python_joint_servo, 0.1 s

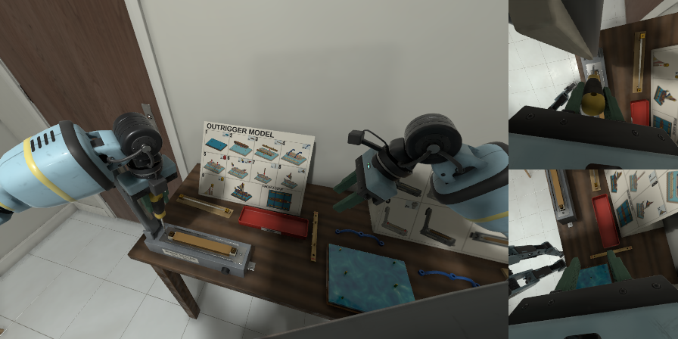R joints 42 59 -18 125 -95 92 -15, 391 -275 271, 22 41 -88, 89 -46 1, 50. L joints 91 31 -80 95 -105 101 101, 493 171 229, 7 14 -99, 65 -76 -6, 33. Torso joints 508. Base. Head -10 41. Camera 108 -15 642, 74 -14 -66, -18 -98 0
right.servo_j([0.730, 1.037, -0.315, 2.182, -1.660, 1.599, -0.266])
right.gripper.move(0.050)
left.servo_j([1.580, 0.545, -1.392, 1.652, -1.832, 1.765, 1.766])
left.gripper.move(0.033)
torso.move(0.508)
base.move(0.000, 0.000, 0.000)
head.move(-0.182, 0.715)

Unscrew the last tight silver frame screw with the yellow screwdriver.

right.servo_j([0.728, 1.037, -0.315, 2.182, -1.660, 1.598, -0.267])
left.servo_j([1.601, 0.552, -1.427, 1.660, -1.818, 1.744, 1.299])
left.gripper.move(0.000)
head.move(-0.183, 0.714)
